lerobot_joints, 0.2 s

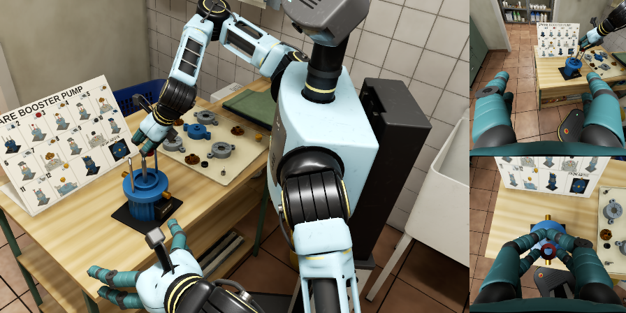R joints 112 34 -111 124 -107 86 27, 448 -125 1040, 45 -23 -86, -45 -89 1, 0, tips 19 -8 131, 19 5 131, -19 21 131, -19 -19 131. L joints -20 40 66 132 -66 92 -116, 339 335 1182, 59 -68 -43, -73 -68 8, 112, tips 19 66 131, 19 -66 131, -19 -66 131, -19 66 131. Torso joints 744. Base. Camera 220 686 1670, -1 -78 -62, -100 -4 8
{"right_j1.pos": 112.0, "right_j2.pos": 33.7, "right_j3.pos": -110.8, "right_j4.pos": 124.5, "right_j5.pos": -106.9, "right_j6.pos": 86.4, "right_j7.pos": 27.3, "right_grip.pos": 0, "right_thumb_x.pos": 18.6, "right_thumb_y.pos": -8.0, "right_thumb_z.pos": 130.9, "right_index_x.pos": 18.6, "right_index_y.pos": 5.2, "right_index_z.pos": 130.8, "right_middle_x.pos": -18.6, "right_middle_y.pos": 20.6, "right_middle_z.pos": 131.0, "right_ring_x.pos": -18.6, "right_ring_y.pos": -19.1, "right_ring_z.pos": 130.9, "left_j1.pos": -20.4, "left_j2.pos": 39.8, "left_j3.pos": 65.7, "left_j4.pos": 132.4, "left_j5.pos": -65.5, "left_j6.pos": 91.5, "left_j7.pos": -116.3, "left_grip.pos": 100, "left_thumb_x.pos": 18.6, "left_thumb_y.pos": 66.1, "left_thumb_z.pos": 131.0, "left_index_x.pos": 18.6, "left_index_y.pos": -66.1, "left_index_z.pos": 131.0, "left_middle_x.pos": -18.6, "left_middle_y.pos": -66.1, "left_middle_z.pos": 131.0, "left_ring_x.pos": -18.6, "left_ring_y.pos": 66.2, "left_ring_z.pos": 131.0, "t1.pos": 744.1, "forward.pos": 0.0, "left.pos": 0.0, "turn_left.pos": 0.0}

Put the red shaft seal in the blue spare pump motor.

{"right_j1.pos": 109.8, "right_j2.pos": 34.3, "right_j3.pos": -113.1, "right_j4.pos": 122.0, "right_j5.pos": -110.5, "right_j6.pos": 83.8, "right_j7.pos": 25.6, "right_grip.pos": 0, "right_thumb_x.pos": 18.6, "right_thumb_y.pos": -6.0, "right_thumb_z.pos": 130.3, "right_index_x.pos": 18.6, "right_index_y.pos": 1.2, "right_index_z.pos": 128.9, "right_middle_x.pos": -18.6, "right_middle_y.pos": 15.7, "right_middle_z.pos": 129.8, "right_ring_x.pos": -18.6, "right_ring_y.pos": -14.3, "right_ring_z.pos": 129.5, "left_j1.pos": -20.4, "left_j2.pos": 39.8, "left_j3.pos": 65.7, "left_j4.pos": 132.4, "left_j5.pos": -65.5, "left_j6.pos": 91.6, "left_j7.pos": -116.4, "left_grip.pos": 100, "left_thumb_x.pos": 18.6, "left_thumb_y.pos": 66.1, "left_thumb_z.pos": 131.0, "left_index_x.pos": 18.6, "left_index_y.pos": -66.2, "left_index_z.pos": 131.0, "left_middle_x.pos": -18.6, "left_middle_y.pos": -66.2, "left_middle_z.pos": 131.0, "left_ring_x.pos": -18.6, "left_ring_y.pos": 66.2, "left_ring_z.pos": 131.0, "t1.pos": 744.1, "forward.pos": 0.0, "left.pos": 0.1, "turn_left.pos": 0.0}
